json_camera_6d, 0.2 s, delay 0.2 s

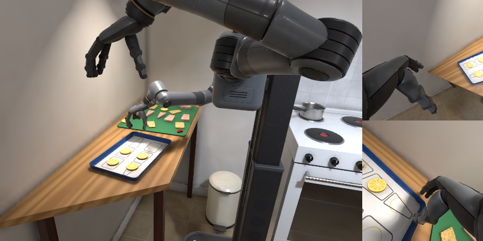R -221 29 1232, -4 92 39, -98 -12 18, 56, tips 16 10 123, 27 82 125, 6 82 124, -13 40 66. L -152 -120 607, -4 92 39, 99 9 -12, 96, tips 17 13 122, 29 -106 123, 6 -107 125, -18 -107 121. Base. Camera 603, 5 -92 -40
{"right": {"position": [-0.221, 0.029, 1.232], "rotation": [-0.210, 0.373, -0.904, -0.977, -0.118, 0.179], "gripper": 0.056, "thumb": [0.016, 0.010, 0.123], "index": [0.027, 0.082, 0.125], "middle": [0.006, 0.082, 0.124], "ring": [-0.013, 0.040, 0.066]}, "left": {"position": [-0.152, -0.120, 0.607], "rotation": [0.149, -0.384, 0.911, 0.988, 0.095, -0.121], "gripper": 0.096, "thumb": [0.017, 0.013, 0.122], "index": [0.029, -0.106, 0.123], "middle": [0.006, -0.107, 0.125], "ring": [-0.018, -0.107, 0.121]}, "base": [0.000, 0.000, 0.000]}

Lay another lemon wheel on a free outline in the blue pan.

{"right": {"position": [-0.190, -0.017, 1.343], "rotation": [-0.215, 0.374, -0.902, -0.976, -0.119, 0.183], "gripper": 0.055, "thumb": [0.016, 0.011, 0.123], "index": [0.026, 0.083, 0.125], "middle": [0.006, 0.083, 0.124], "ring": [-0.013, 0.041, 0.066]}, "left": {"position": [-0.152, -0.119, 0.606], "rotation": [0.147, -0.383, 0.912, 0.988, 0.095, -0.119], "gripper": 0.096, "thumb": [0.017, 0.013, 0.122], "index": [0.029, -0.106, 0.123], "middle": [0.006, -0.107, 0.125], "ring": [-0.018, -0.107, 0.121]}, "base": [0.000, 0.000, 0.001]}
